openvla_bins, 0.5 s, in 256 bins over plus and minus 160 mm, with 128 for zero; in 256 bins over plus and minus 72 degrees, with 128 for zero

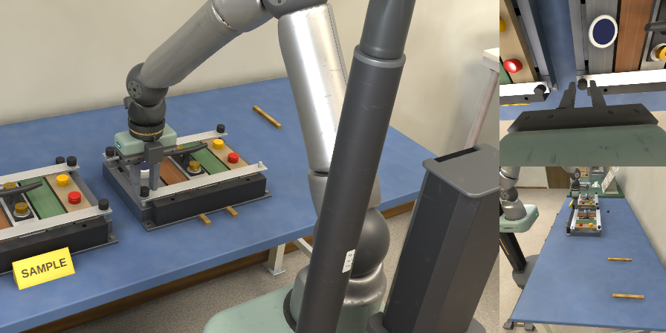R -210 38 1289, -11 85 52, 83 -22 52, 27. Base. Camera 1592, 11 -85 -52

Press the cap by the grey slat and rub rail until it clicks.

128 124 126 128 128 128 0 128 128 128
